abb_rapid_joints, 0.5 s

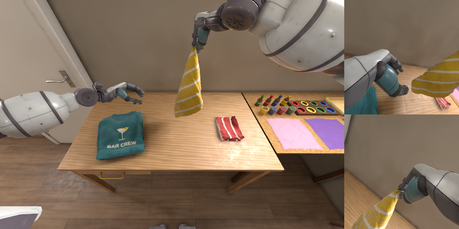R joints 90 50 -65 123 47 -76 57, 673 -106 1335, 36 8 -93, 90 21 37, 0, tips 20 49 153, 31 63 155, 6 59 154. L joints 62 68 -72 110 97 -17 43, 644 182 1081, -1 -85 -53, -100 1 0, 50, tips 22 -23 153, 30 -93 155, 6 -93 155. Torso joints 568. Base. Head 0 49. Camera 106 0 1546, 66 0 -75, 0 -100 0
T_ROB_R: MoveAbsJ [89.6,49.9,-65.2,122.7,46.8,-76.3,57.2], vmax, fine, tool0;
T_ROB_R: g_MoveTo 0.0;
T_ROB_R: Set_thumb [19.7,49.1,153.0];
T_ROB_R: Set_index [31.4,63.4,155.2];
T_ROB_R: Set_middle [5.7,58.9,153.8];
T_ROB_L: MoveAbsJ [61.5,68.0,-72.2,109.8,97.2,-16.9,42.8], vmax, fine, tool0;
T_ROB_L: g_MoveTo 50.5;
T_ROB_L: Set_thumb [21.7,-22.6,153.1];
T_ROB_L: Set_index [29.7,-93.5,154.6];
T_ROB_L: Set_middle [5.7,-93.5,154.6];
Set_torso [568.4];
Set_base [0.0,0.0,0.0];
Set_head [0.1,48.6];

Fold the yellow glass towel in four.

T_ROB_R: MoveAbsJ [88.2,53.0,-63.5,121.6,54.5,-66.7,46.8], vmax, fine, tool0;
T_ROB_R: Set_thumb [24.7,79.6,139.9];
T_ROB_R: Set_index [28.2,40.8,145.5];
T_ROB_R: Set_middle [6.7,51.0,149.3];
T_ROB_L: MoveAbsJ [61.5,68.0,-72.2,109.8,97.1,-16.9,42.9], vmax, fine, tool0;
T_ROB_L: g_MoveTo 50.8;
T_ROB_L: Set_thumb [21.6,-22.7,153.1];
T_ROB_L: Set_index [29.8,-92.8,154.8];
T_ROB_L: Set_middle [5.3,-93.5,154.0];
